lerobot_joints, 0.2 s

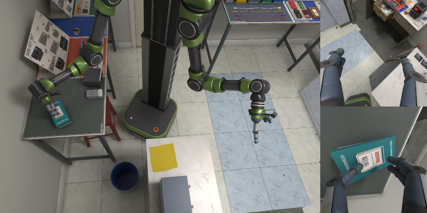R joints 21 23 70 -22 -98 -77, 565 -413 90, 17 24 -96, 57 77 29, 55, tips 0 -33 146, 12 39 146, -12 39 146. L joints 82 12 118 47 -91 89, 252 739 346, 20 61 -77, 97 -23 7, 126, tips 0 75 145, 12 -74 147, -12 -74 147. Torso joints 779. Base. Camera 856 376 1332, -44 -14 -89, -43 90 6
{"right_j1.pos": 21.5, "right_j2.pos": 22.6, "right_j3.pos": 69.7, "right_j4.pos": -22.3, "right_j5.pos": -98.2, "right_j6.pos": -76.8, "right_grip.pos": 44, "right_thumb_x.pos": 0.0, "right_thumb_y.pos": -33.4, "right_thumb_z.pos": 145.6, "right_index_x.pos": 11.5, "right_index_y.pos": 38.6, "right_index_z.pos": 146.2, "right_middle_x.pos": -11.5, "right_middle_y.pos": 39.0, "right_middle_z.pos": 146.3, "left_j1.pos": 81.9, "left_j2.pos": 12.0, "left_j3.pos": 118.1, "left_j4.pos": 46.5, "left_j5.pos": -91.2, "left_j6.pos": 89.4, "left_grip.pos": 100, "left_thumb_x.pos": 0.0, "left_thumb_y.pos": 75.2, "left_thumb_z.pos": 145.4, "left_index_x.pos": 11.5, "left_index_y.pos": -74.1, "left_index_z.pos": 146.5, "left_middle_x.pos": -11.5, "left_middle_y.pos": -74.1, "left_middle_z.pos": 146.5, "t1.pos": 778.6, "forward.pos": 0.0, "left.pos": 0.0, "turn_left.pos": 0.0}

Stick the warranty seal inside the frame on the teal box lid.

{"right_j1.pos": 27.3, "right_j2.pos": 20.4, "right_j3.pos": 73.4, "right_j4.pos": -11.9, "right_j5.pos": -95.3, "right_j6.pos": -81.9, "right_grip.pos": 56, "right_thumb_x.pos": 0.0, "right_thumb_y.pos": -51.4, "right_thumb_z.pos": 143.6, "right_index_x.pos": 11.5, "right_index_y.pos": 37.6, "right_index_z.pos": 146.2, "right_middle_x.pos": -11.5, "right_middle_y.pos": 38.5, "right_middle_z.pos": 146.3, "left_j1.pos": 81.8, "left_j2.pos": 12.0, "left_j3.pos": 118.0, "left_j4.pos": 46.3, "left_j5.pos": -91.0, "left_j6.pos": 89.4, "left_grip.pos": 100, "left_thumb_x.pos": 0.0, "left_thumb_y.pos": 75.2, "left_thumb_z.pos": 145.4, "left_index_x.pos": 11.5, "left_index_y.pos": -74.1, "left_index_z.pos": 146.5, "left_middle_x.pos": -11.5, "left_middle_y.pos": -74.1, "left_middle_z.pos": 146.5, "t1.pos": 778.7, "forward.pos": -0.1, "left.pos": 0.0, "turn_left.pos": 0.0}
